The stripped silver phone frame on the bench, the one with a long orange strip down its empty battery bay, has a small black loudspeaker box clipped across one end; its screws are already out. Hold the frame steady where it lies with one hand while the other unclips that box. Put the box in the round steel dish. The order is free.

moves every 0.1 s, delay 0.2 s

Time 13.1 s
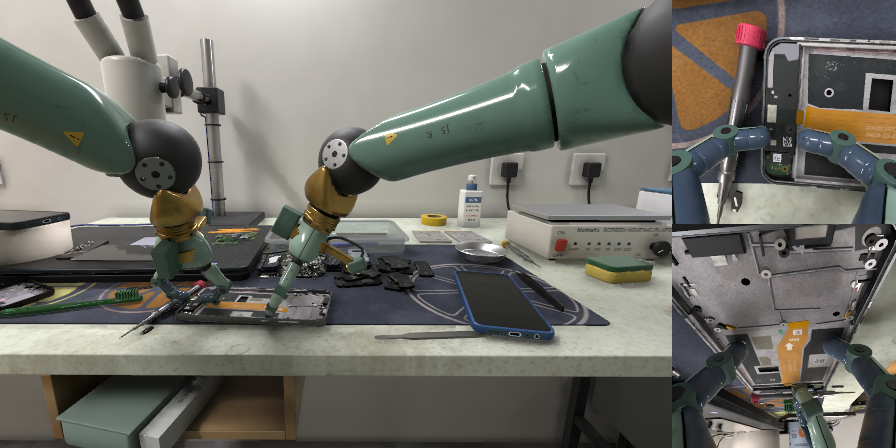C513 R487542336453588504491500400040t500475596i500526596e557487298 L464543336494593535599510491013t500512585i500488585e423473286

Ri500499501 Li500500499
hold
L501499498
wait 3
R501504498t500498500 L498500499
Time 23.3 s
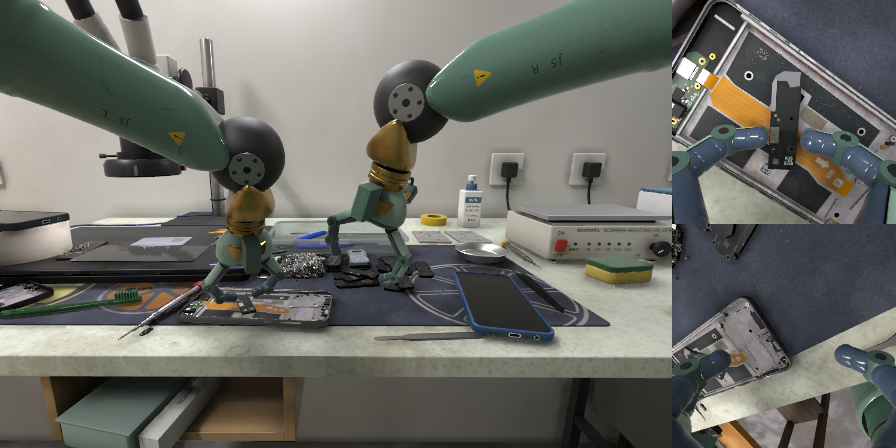C513 R509532334477594524581532451043t500473586i500527586e571475293 L477542337485594531589500545016t500514584i500487585e435474293

R484500500508486495500t500513499i500488499 L477474501
R484500501508486495500t500509498i500497498 L465479502
R483500501508486494500t500511495i500491494 L460485502
R483500500508486494500t500502500i500496500 L458488502e478495484
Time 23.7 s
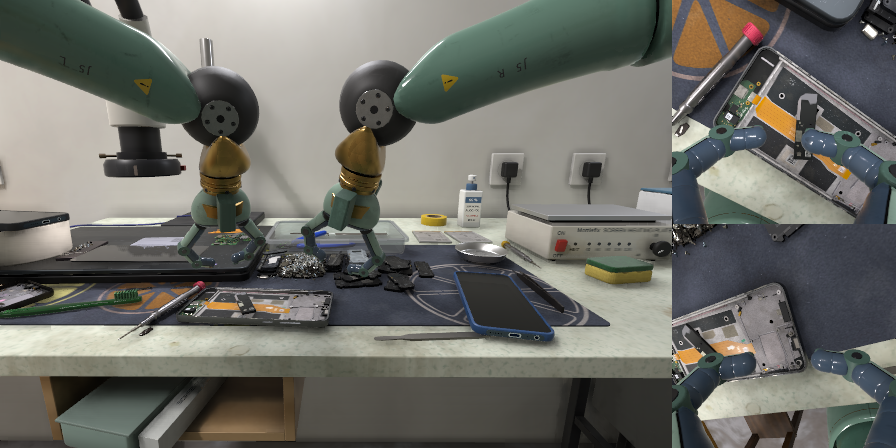C513 R502533334479593530592529474020t500485584i500516584e565474295 L467531338485594531589500545016t500514584i500486585e427469288

R483500500508486495500t500497500i500492498 L457489503
R484500501508485495500t500504497i500483491 L458490503
R484501501509485495500t500500501i500498500 L462492502
R484501500509486495500t500508498i500493498 L468493502
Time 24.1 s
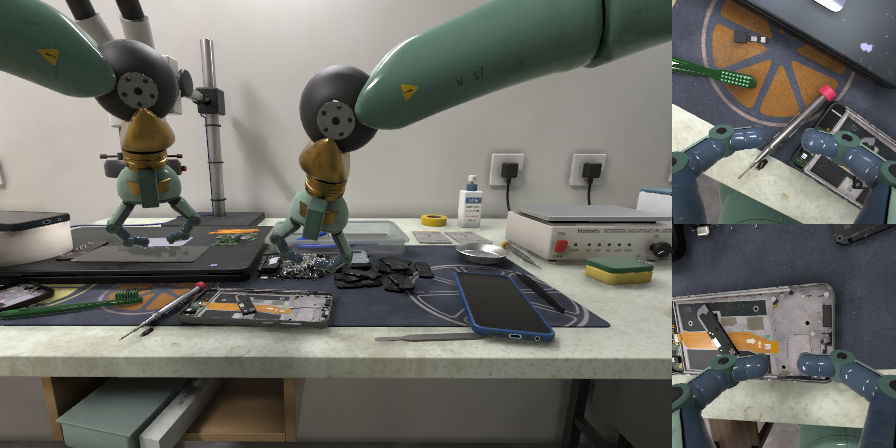C513 R494533335480591537597522499007t500488582i500506580e558474297 L449527340485594530589500545016t500514584i500486585e416468280

R484502500508486495500t500498503i500510506 L477495501
R484503501508486495500t500497502 L487497500
R485503501508487495500i500508504 L495498500
R485504500507488495500
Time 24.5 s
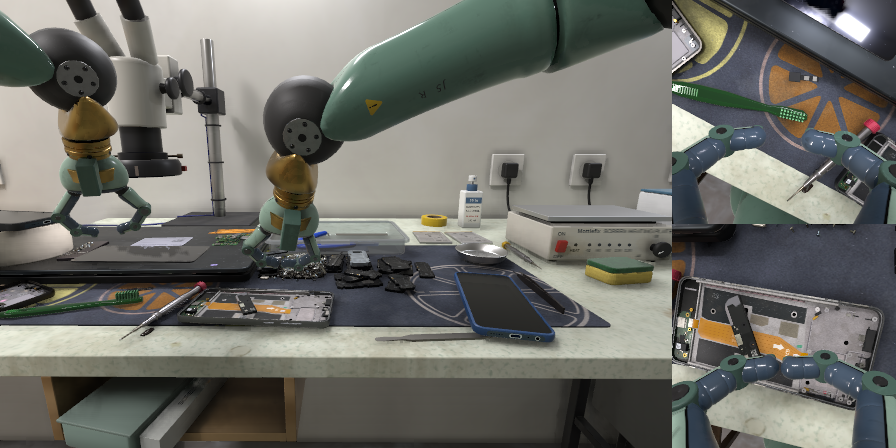C513 R487534336478587544597513522008t500490584i500508583e552474298 L438525341485594530589500545016t500514584i500486585e412469275

R485506500506489496500
R486506500505491497500
R489506500505493498500
R493506499504494498500
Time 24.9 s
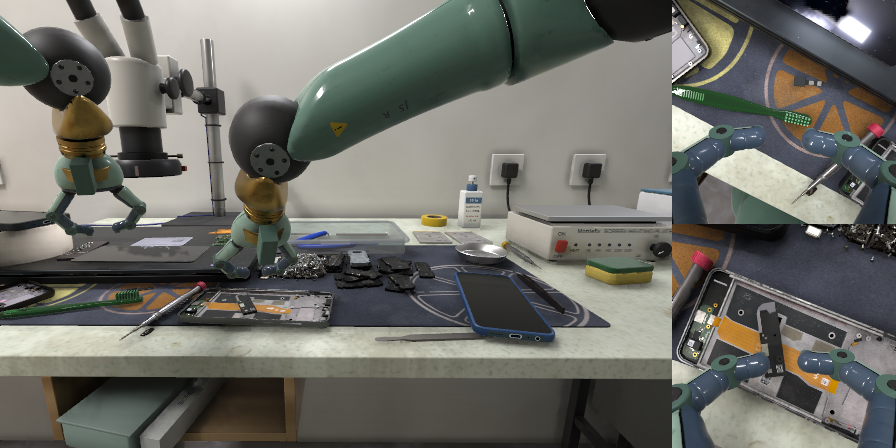C513 R480537337476584548592504539013t500488584i500512585e545476298 L437525341485594530589500545016t500514584i500486585e411469275

R496504499502496498500
R498502499501498499500
R500501499
hold
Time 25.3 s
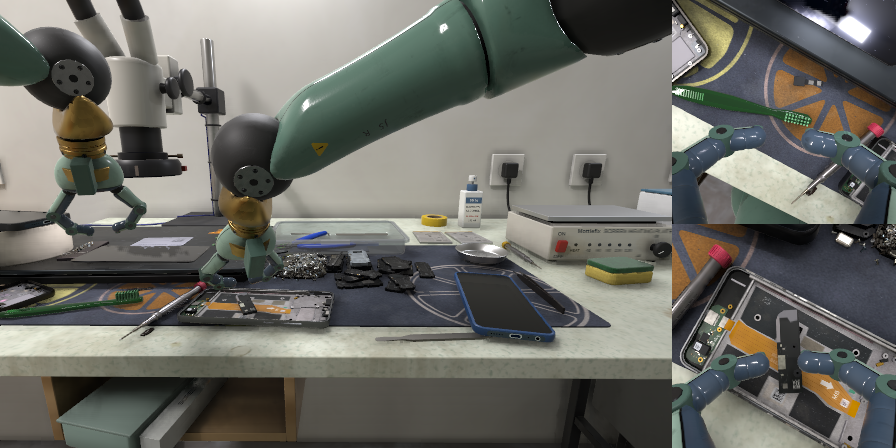C513 R477539337475583550589500545013t500488584i500512585e543477298 L437525341485594530589500545016t500514584i500486585e412469275

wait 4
R502499499 L501498499
L502498499
hold
hold
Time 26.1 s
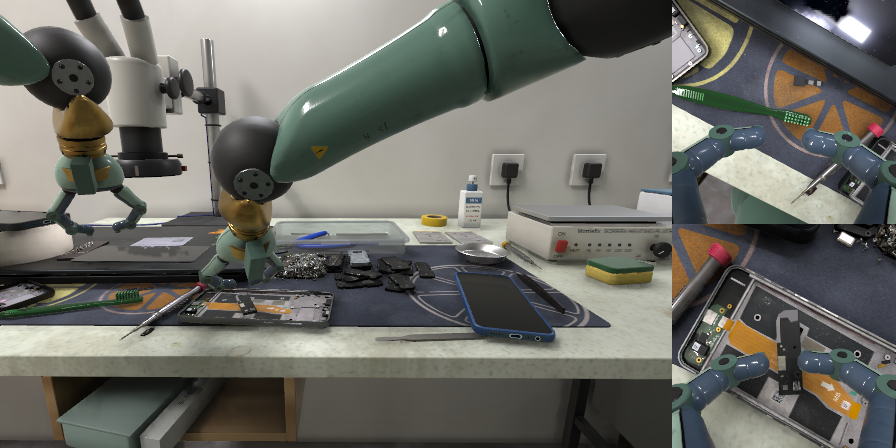C513 R477539337475583550589500545013t500488584i500512585e543477298 L438525341485594530589500545016t500514584i500486585e412469275

hold
R502503499t500497500i500504500e497500500
R503508500499501500500
R502508500i500503500
R501507499499501499500
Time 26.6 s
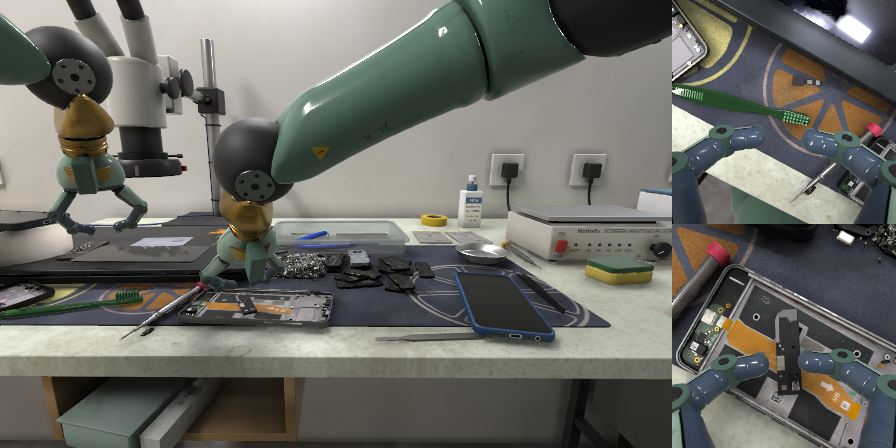C513 R478541337475583550589500545016t500486584i500513585e542478298 L438525341485594530589500545016t500514584i500486585e412469275

R501506498
R501504499500501500500
R501502499
R501501499
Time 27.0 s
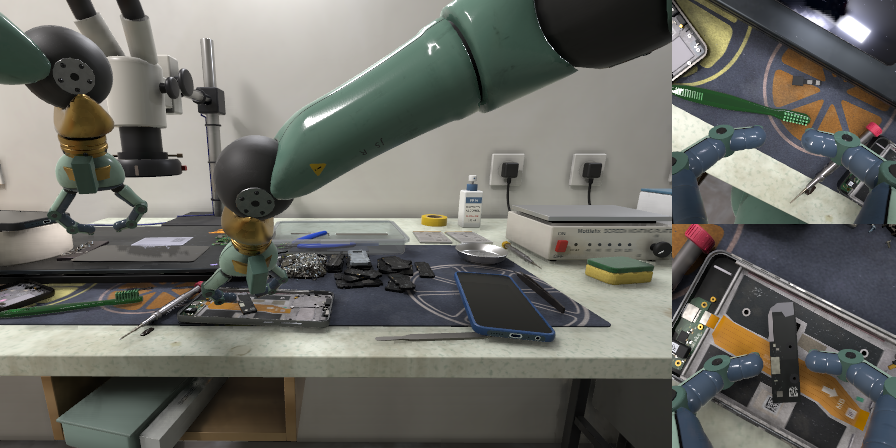C513 R478544338477584549590500544020t500485584i500515585e541479298 L438525341485594530589500545016t500514584i500486585e412469275

R501500499499500500500
hold
hold
Rt500506500i500495500
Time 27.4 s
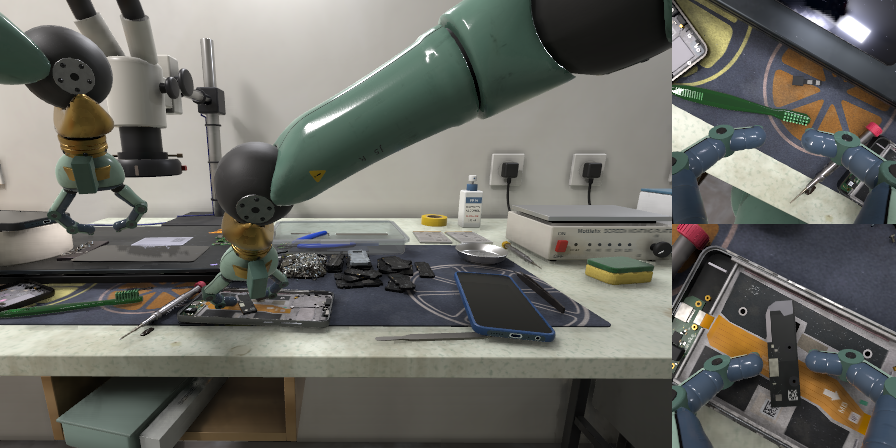C513 R478545338477585548590500543020t500485584i500515585e541480298 L438525341485594530589500545016t500514584i500486585e412469275

R501500499
R501500500i500495500
Rt500502500i500495500
Rt500498499i500498499
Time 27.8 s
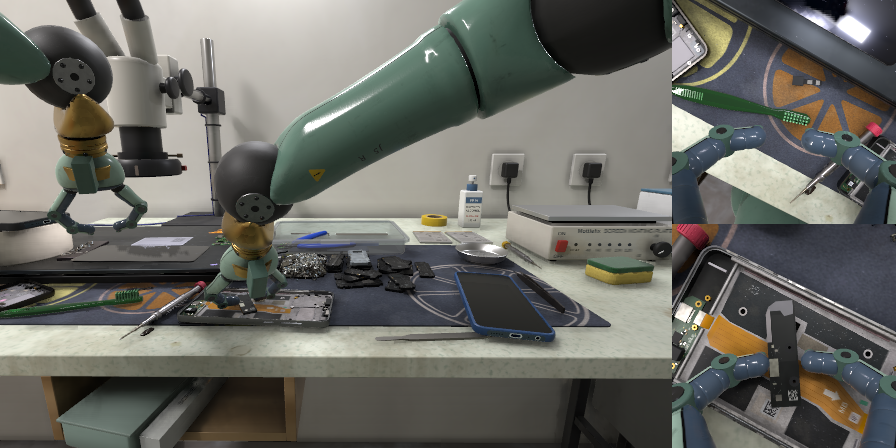C513 R478545338477585548590500543011t500490584i500512585e541480298 L438525341485594530589500545016t500514584i500486585e412469275

Rt500501498i500495497
Ri500495496
Rt500504498i500494497
R501498498t500503499i500497499
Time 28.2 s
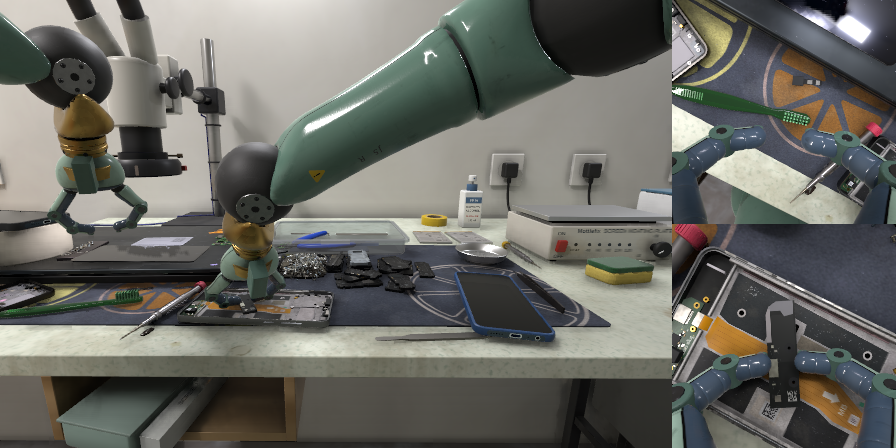C513 R478545338477585548590500543011t500488584i500510584e541480298 L438525341485594530589500545016t500514584i500486585e412469275

hold
R501498499
R501498499
R501498499
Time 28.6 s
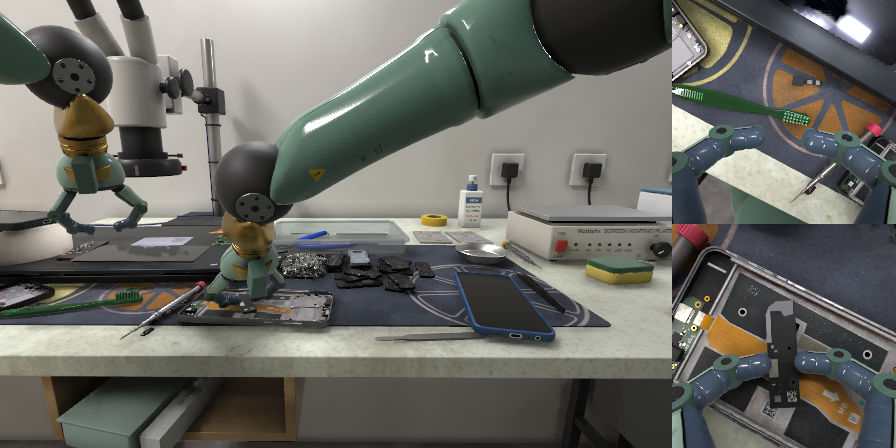C513 R478545338477585548590500543010t500489584i500510585e541480298 L438525341485594530589500545016t500514584i500486585e412469275

hold
hold
R501496499
R501492499
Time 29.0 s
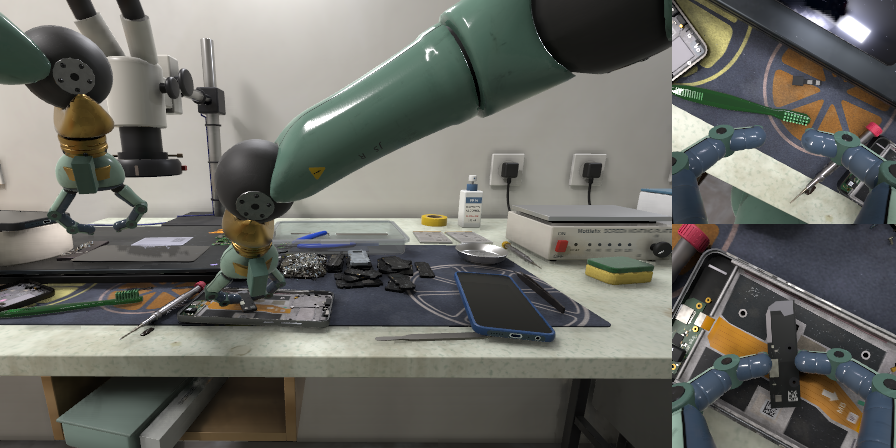C513 R478544338477585548590500543010t500489584i500510585e541480298 L438525341485594530589500545016t500514584i500486585e412469275

R502487499500501500500
R505482501501502500500
R518477507501504500500
R531473513500505500500
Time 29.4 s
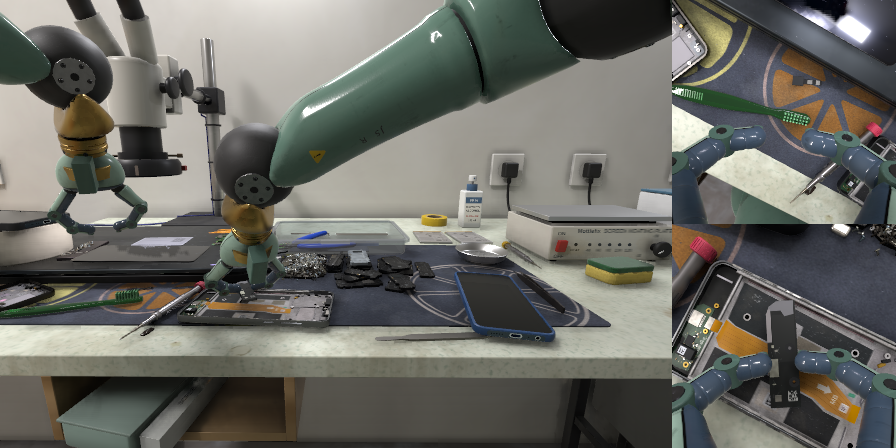C513 R479539338478584549591500542010t500489584i500510585e543476298 L438525341485594530589500545016t500514584i500486585e412469275

R540478517500506500500
R544486519500506500500
R546492520500506500500
R547496521500506500500
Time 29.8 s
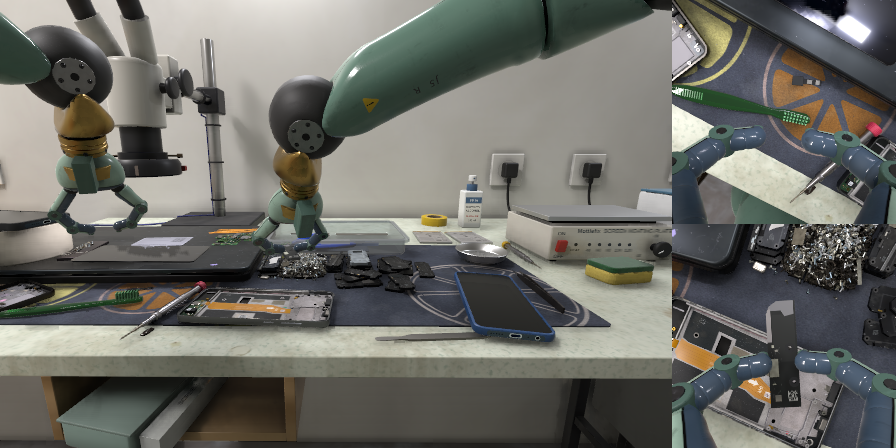C513 R495530346482584551594500534010t500489584i500510585e555471297 L438525341485594530589500545016t500514584i500486585e412469275

R547498521500506500500e522500495
R547499521500506500500
R547500521500506500500
R547501521500507500500
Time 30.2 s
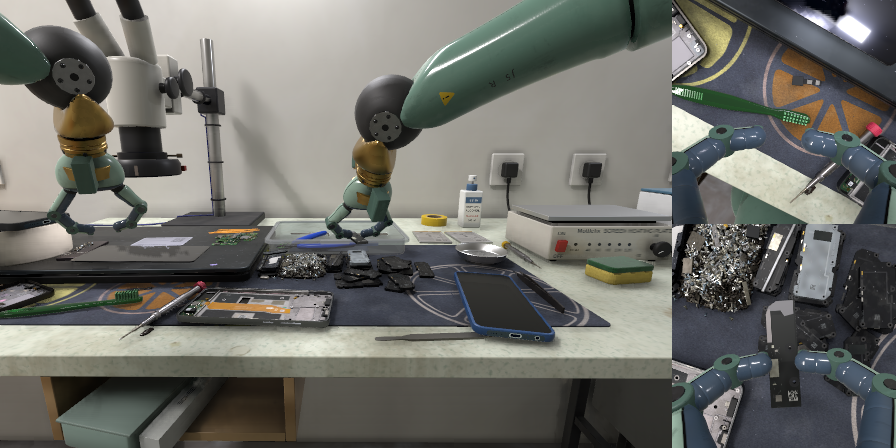C513 R515529356487584552597500525010t500489584i500510585e566471294 L438525341485594530589500545016t500514584i500486585e411469275

R546502520501507500500
R546504520501506500500
R546505520500506500500
R545507520500506500500
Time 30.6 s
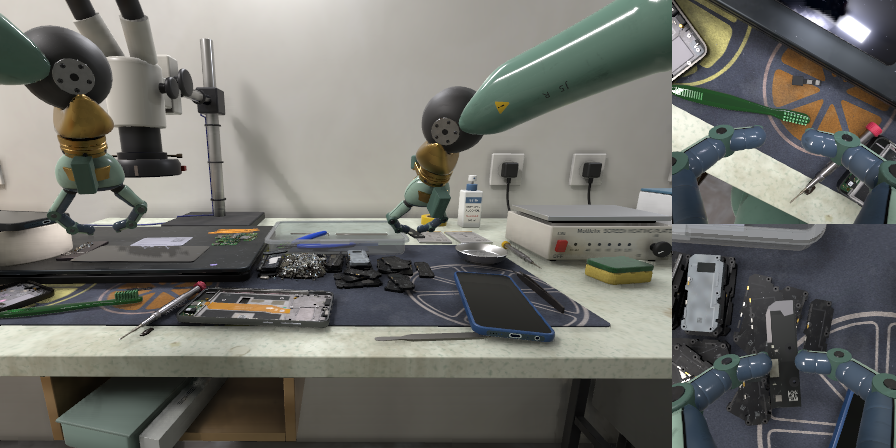C513 R536531365492584553599500515010t500489584i500510585e573474292 L438525341485594530589500545016t500514584i500486585e411469275

R542508519500506500500
R538508516500505500500
R531508513501504499500
R523507510501503500500
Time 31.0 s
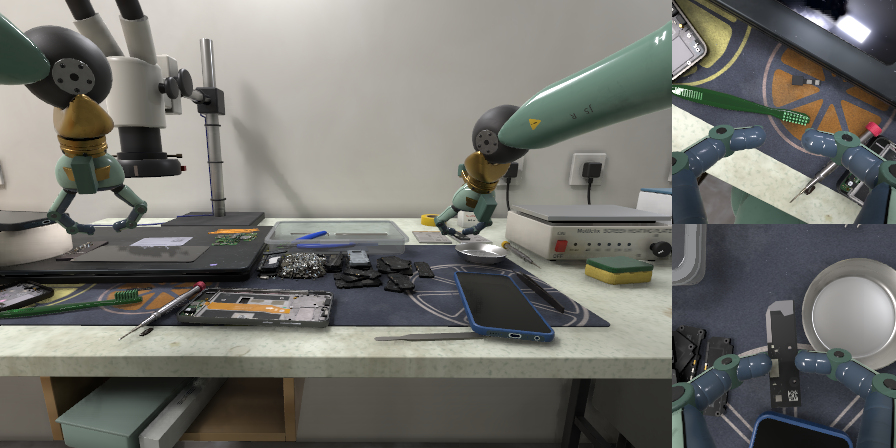C513 R555535374496585553600500506010t500489584i500510585e574481292 L438525341485594530589500545016t500514584i500486585e411469275

R515505505500502500500
R509504501
R504502499500501500500
hold
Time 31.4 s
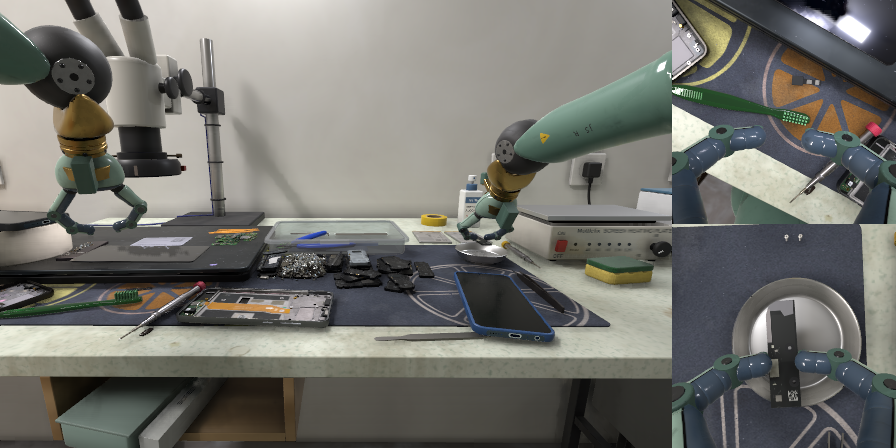C513 R563538378498584554600500503010t500489584i500510585e571486293 L438525341485594530589500545016t500514584i500486585e411469275

hold
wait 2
R499498498
R498498497
R499498497
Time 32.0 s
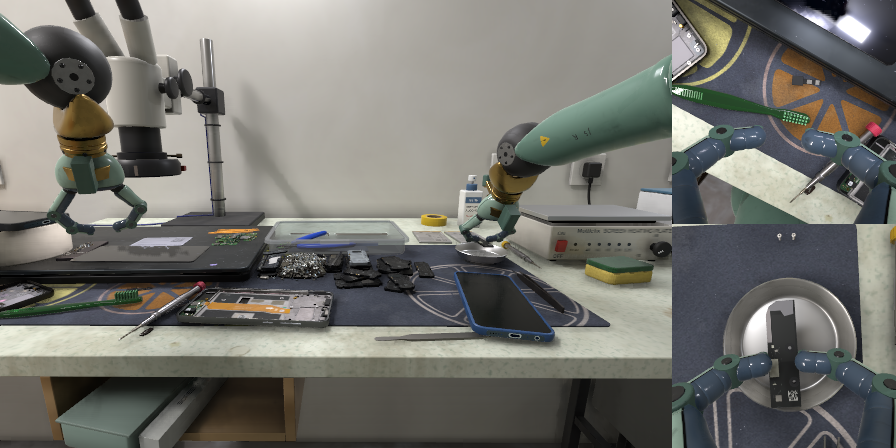C513 R563538378499584554600500503010t500489584i500510585e571486293 L438525341485594530589500545016t500514584i500486585e411469275

hold
hold
R502503501
R504508503
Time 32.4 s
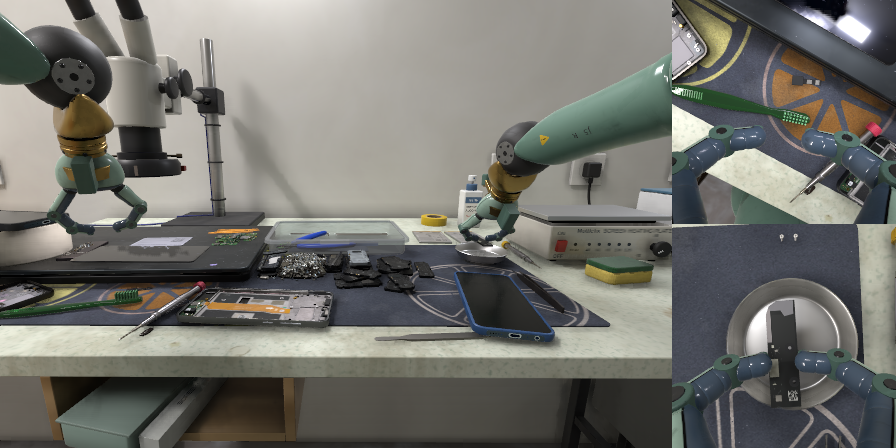C513 R562538378499584554600500503010t500489584i500510585e571486293 L438525341485594530589500545016t500514584i500486585e411469275

R503510501
R501509499
R500507497
R499504497
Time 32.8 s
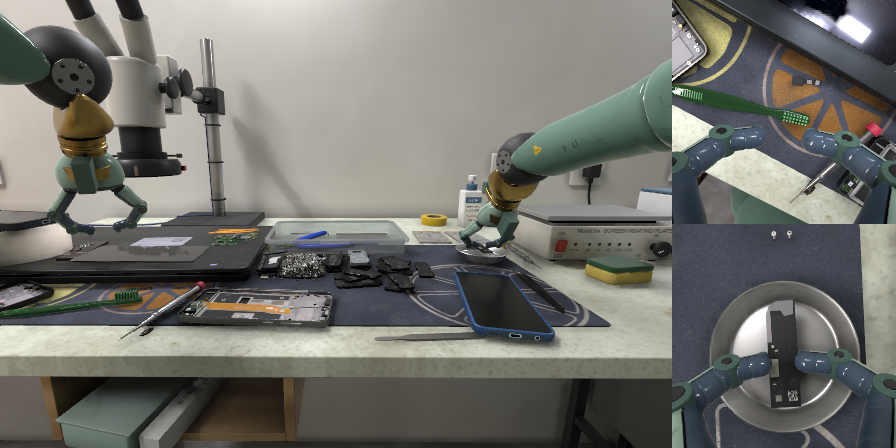C513 R564542380499585553600500503010t500489584i500510585e566490295 L438525341485594530589500545016t500514584i500486585e411469275

R500503497
hold
R500499497
hold
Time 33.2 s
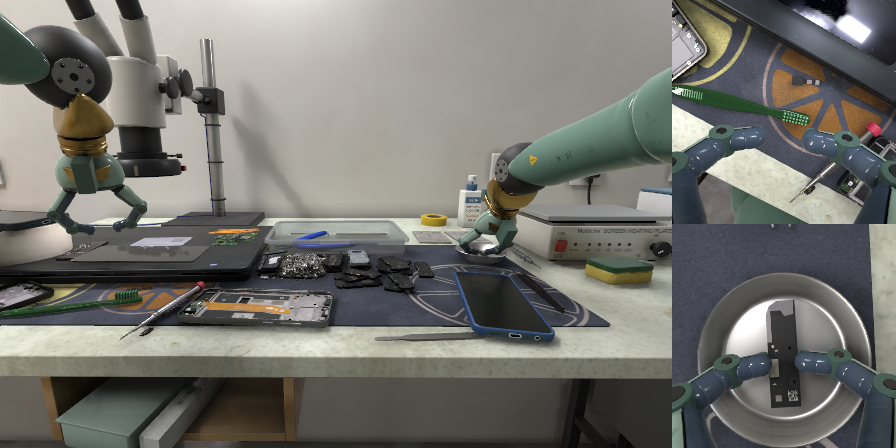C513 R564544380499584554600500503010t500489584i500510585e565492295 L438525341485594530589500545016t500514584i500486585e411469275

R500499497
hold
hold
hold
hold
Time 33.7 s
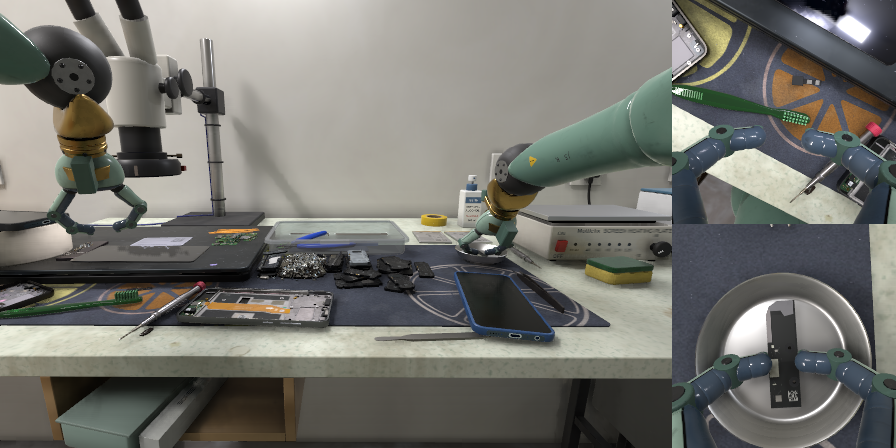C513 R564544380499584554600500503010t500489584i500510585e565492295 L438525341485594530589500545016t500514584i500486585e411469275

R500498496t500502499i500496497
hold
R500499496
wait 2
Rt500502499i500497499
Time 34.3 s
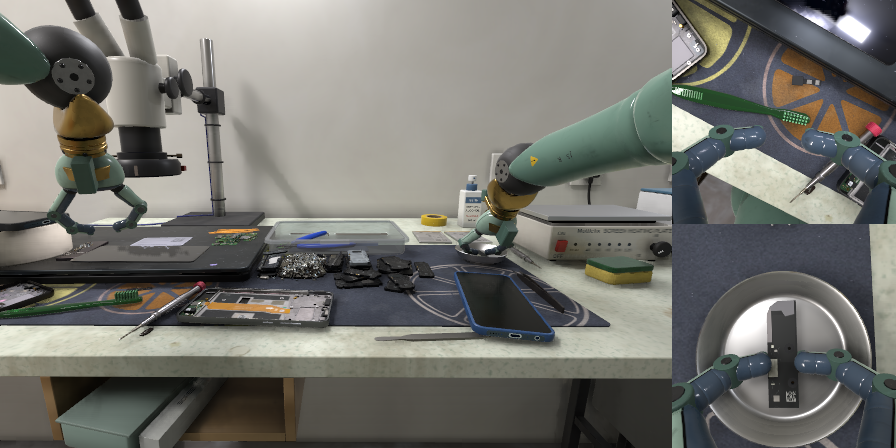C513 R563544380499584554600500503011t500489584i500510584e565491295 L438525341485594530589500545016t500514584i500486585e411469275

Rt500501500i500499500
Rt500499500i500501500
Rt500497500i500502500
R500498497
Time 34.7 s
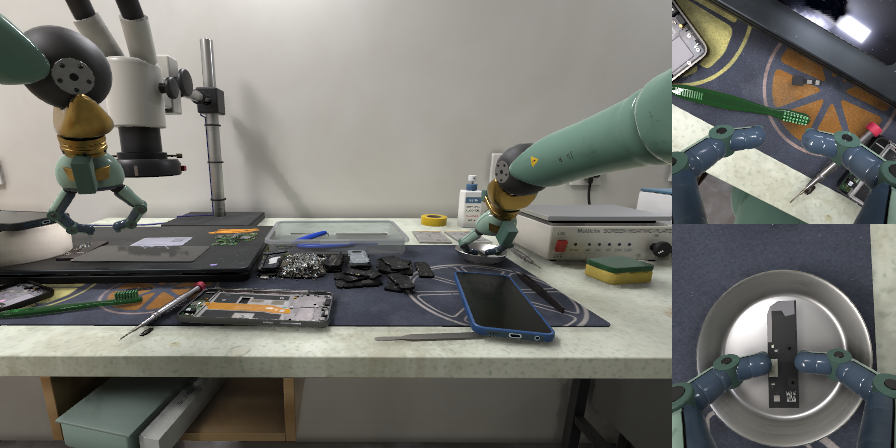C513 R564544379499584554600500503011t500489584i500510584e566491295 L438525341485594530589500545016t500514584i500486585e411469275

Ri500502500
hold
R500498497
R500496497
R500493497
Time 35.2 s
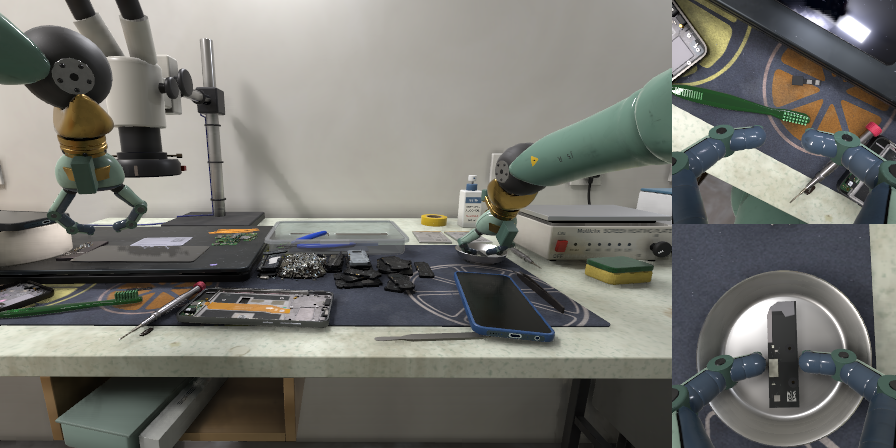C513 R564544380499584554600500503015t500486584i500512584e566491295 L438525341485594530589500545016t500514584i500486585e411469275

R500490496
R500482495
R500474494i500501500
R499470491
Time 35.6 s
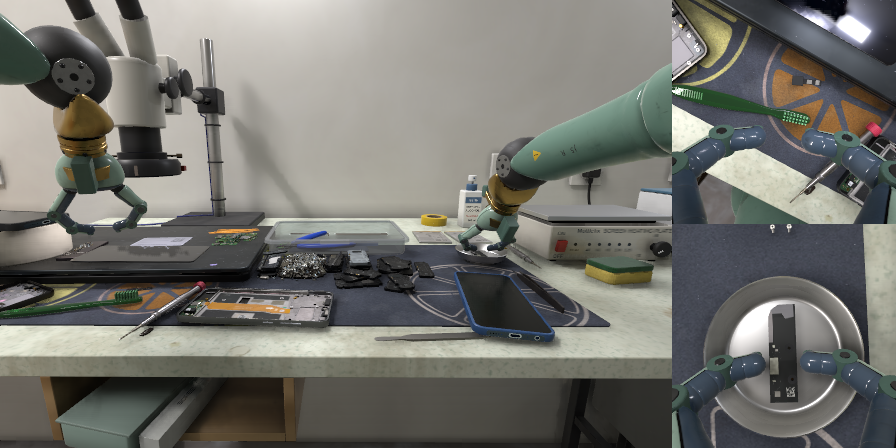C513 R564541379499584554600500503016t500486584i500513584e569488294 L438525341485594530589500545016t500514584i500486585e411469275

R499467488
R499470486t500501500
R498476485
R498483488e507486496
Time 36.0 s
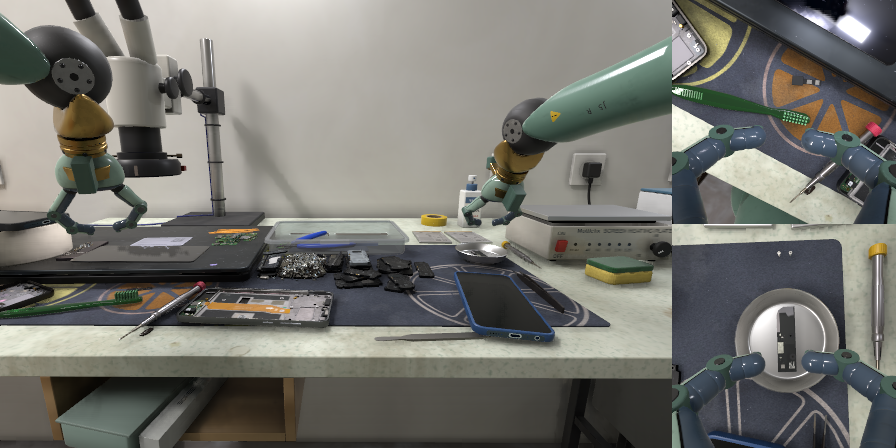C513 R563527376499584554600500502017t500486584i500514584e577478291 L438525341485594530589500545016t500514584i500486585e411469275

R499490491
hold
hold
hold
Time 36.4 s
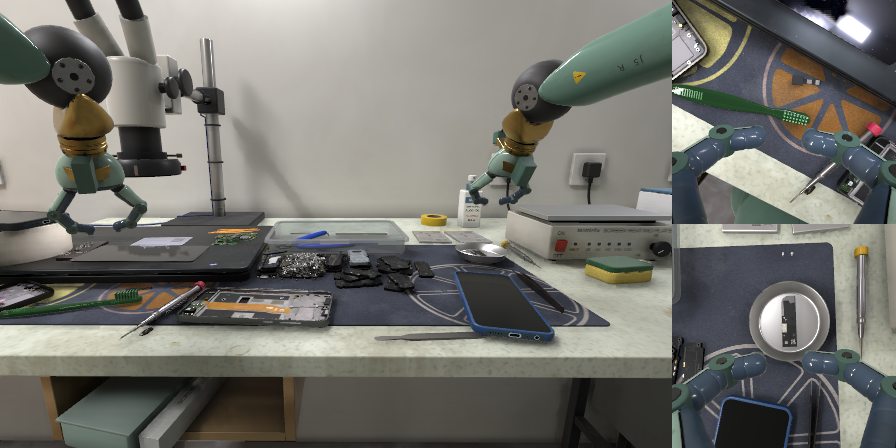C513 R563521372499584554600500503016t500487584i500514584e580473288 L438525341485594530589500545016t500514584i500486585e411469275

hold
hold
R500499500
hold
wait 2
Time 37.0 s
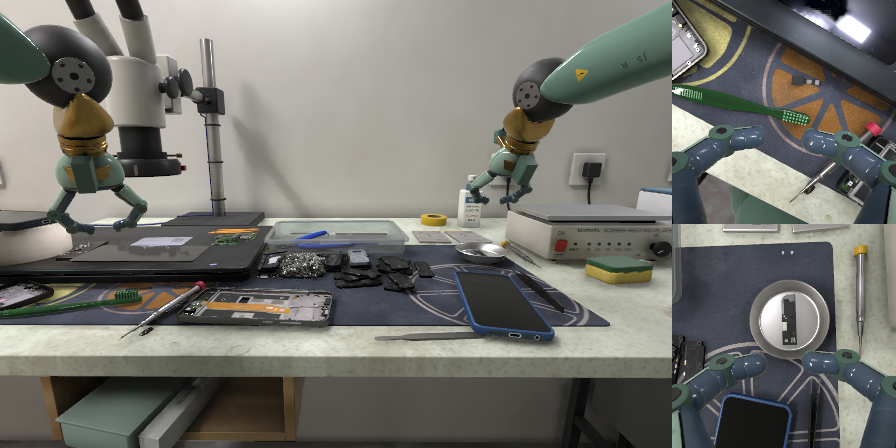C513 R563521372499584554600500502016t500487584i500514584e580473289 L438525341485594530589500545016t500514584i500486585e411469275

hold
hold
hold
hold
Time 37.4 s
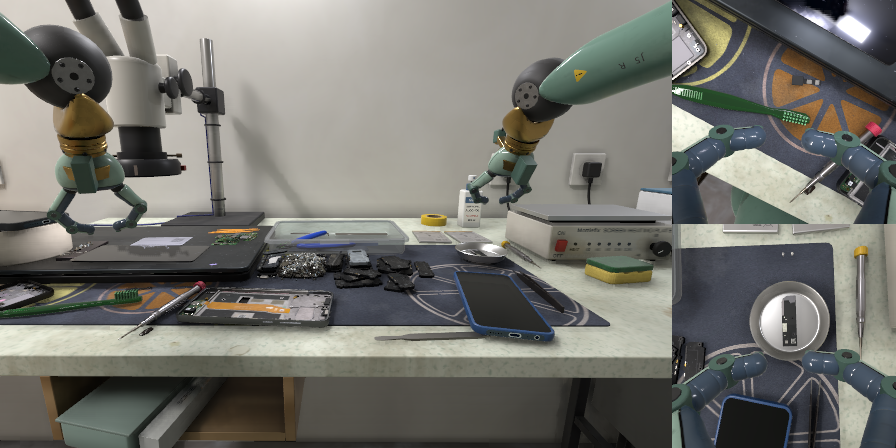C513 R563521372499584554600500503016t500487584i500514584e580473289 L438525341485594530589500545016t500514584i500486585e411469275

hold
hold
hold
hold
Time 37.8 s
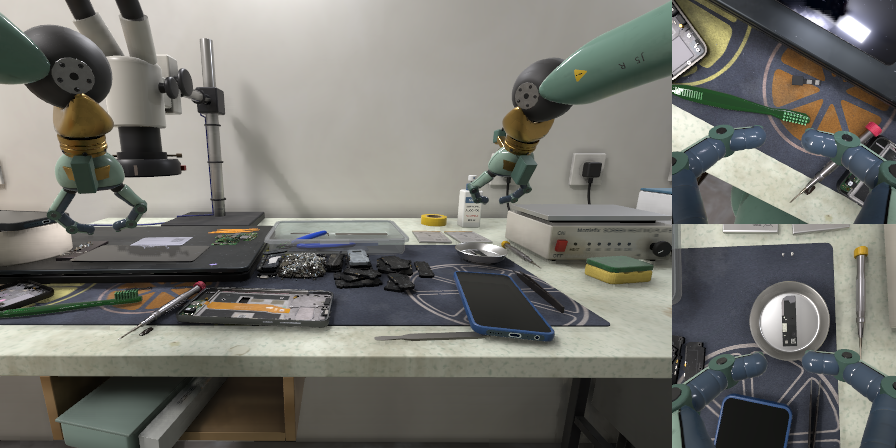C513 R563521372499584554600500503016t500487584i500514584e580473289 L438525341485594530589500545016t500514584i500486585e411469275

done
